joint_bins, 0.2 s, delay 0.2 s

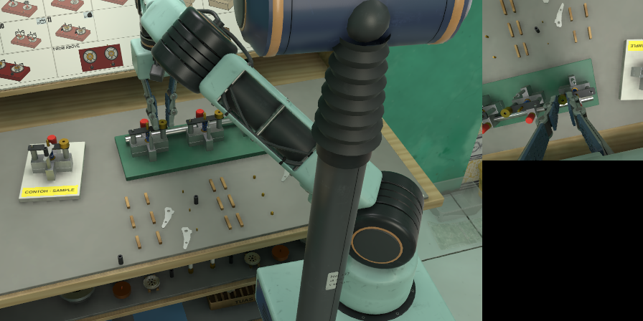R joints -57 53 -56 80 45 71 172, 552 248 104, -1 1 -100, -10 100 1, 19. Torso joints 299. Camera -565 379 979, 72 -20 -66, -24 -97 2

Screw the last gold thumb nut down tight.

136 121 145 127 114 122 58 62 128
